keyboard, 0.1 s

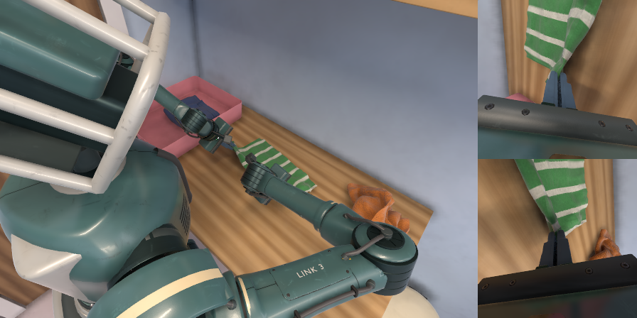R 141 636 481, 44 79 43, 62 -62 49, 2. L -19 636 676, 51 79 34, -62 61 -50, 2. Base. Camera 1475, 1 72 69, 100 -2 0

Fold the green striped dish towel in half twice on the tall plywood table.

R> a3 f8 s3 x2 L> a4 f8 s3 x2
